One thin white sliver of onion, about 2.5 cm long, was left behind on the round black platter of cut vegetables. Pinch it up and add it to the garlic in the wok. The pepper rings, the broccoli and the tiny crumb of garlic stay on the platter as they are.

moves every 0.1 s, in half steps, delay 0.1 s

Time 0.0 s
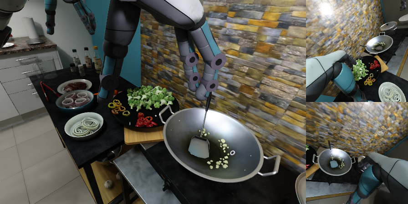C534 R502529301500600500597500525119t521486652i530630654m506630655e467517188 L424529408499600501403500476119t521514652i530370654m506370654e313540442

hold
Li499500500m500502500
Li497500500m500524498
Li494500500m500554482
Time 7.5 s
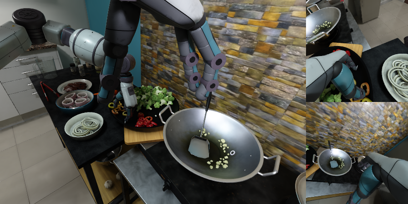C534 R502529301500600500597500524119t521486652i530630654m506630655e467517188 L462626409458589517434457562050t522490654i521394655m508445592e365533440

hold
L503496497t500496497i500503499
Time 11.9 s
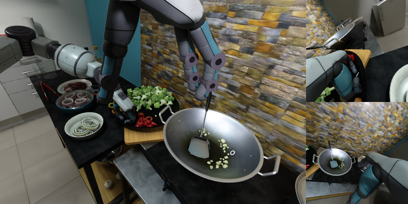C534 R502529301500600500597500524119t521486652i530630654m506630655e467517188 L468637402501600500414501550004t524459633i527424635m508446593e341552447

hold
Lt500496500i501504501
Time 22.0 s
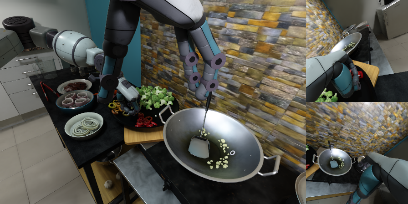C534 R502529301500600500597500524119t521486652i530630654m506630655e467517188 L478614392503600497411504546000t524452633i528434635m509445579e349539444

L590448446493488492500
L596460449493488492500
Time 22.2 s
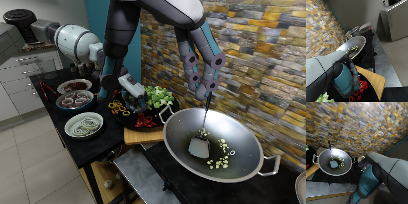C534 R502529301500600500597500524119t521486652i530630654m506630655e467517188 L486607387506600496410507543000t524452633i528434635m509445579e356532441

L597470450495488491500
L602482449495488491500
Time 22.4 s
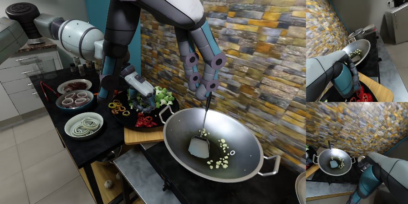C534 R502529301500600500597500524119t521486652i530630654m506630655e467517188 L496603382508599494408510539000t524452633i528434635m509445579e365526438

L604490448493486490500
L605502451493486490500
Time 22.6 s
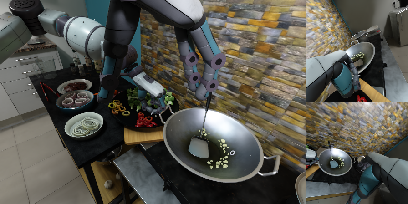C534 R502529301500600500597500524119t521486652i530630654m506630655e467517188 L506600376511599493407512535000t524452633i528434635m509445579e375521433

L606512454494486489500
L606524456494486489500e596496447
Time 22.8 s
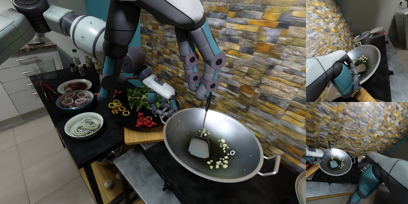C534 R502529301500600500597500524119t521486652i530630654m506630655e467517188 L517600371513599491406516530000t524452633i528434635m509445579e385518427

L605532457493488490500e592528461
L601542460493488490500e588562476
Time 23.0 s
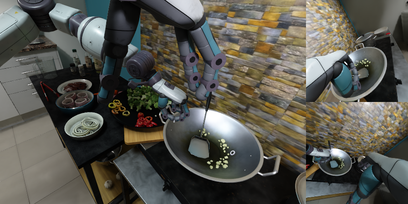C534 R502529301500600500597500524119t521486652i530630654m506630655e467517188 L528602366517598490405519525000t524452633i528434635m509445579e394517421

L600548464495488491500e583582482
L594556468495488491500e576600488
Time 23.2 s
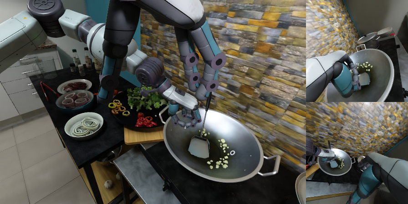C534 R502529301500600500597500524119t521486652i530630654m506630655e467517188 L538605361520597488405522521000t524452633i528434635m509445579e404522419

L587560473495490491500e565612492
L577562480497490492500e556602488
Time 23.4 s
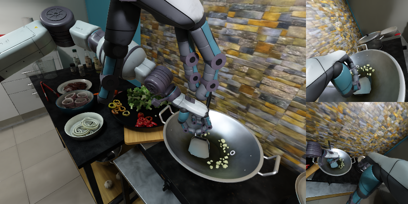C534 R503529301500600500597500524119t521486652i530630654m506630655e467517188 L548611358522597487404524517000t524452633i528434635m509445579e412532417

L566562484497492492500e551580479
L556556488499494493500e545556474
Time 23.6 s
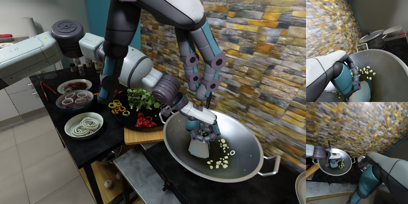C534 R503529301500600500597500524119t521486652i530630654m506630655e467517188 L556617355524596486404526514000t524452633i528434635m509445579e418542415

L546554490498494495500e536554479
L538544493500496496500e528566486
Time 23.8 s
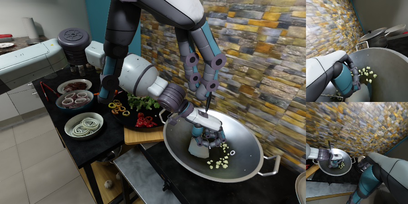C534 R503530302500600500597500524119t521486652i530630654m506630655e467517188 L562623353526596486405528512000t524452633i528434635m509445579e423548412

L529544498e516588498
L524534500e511586500
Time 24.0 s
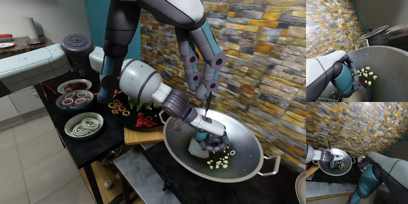C534 R502529301500600500597500524119t521486652i530630654m506630655e467517188 L566627351527595486405529510000t524452633i528434635m509445579e426553410

L518528504e506576501
Le502542501
